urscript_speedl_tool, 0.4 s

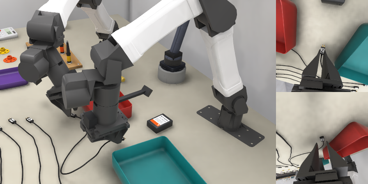R -181 533 724, 46 88 -14, 44 -9 89, 28. L -37 530 603, -9 99 7, 56 11 -82, 11. Camera 557, 2 54 84, 100 -3 0

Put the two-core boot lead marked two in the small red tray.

speedl(in_tool([0.012, 0.002, 0.020, 0.00, 0.00, 0.00]), a=5) # right
rq_move(160) # right
speedl(in_tool([0.000, 0.000, 0.000, 0.00, 0.00, 0.00]), a=5) # left
rq_move(230) # left
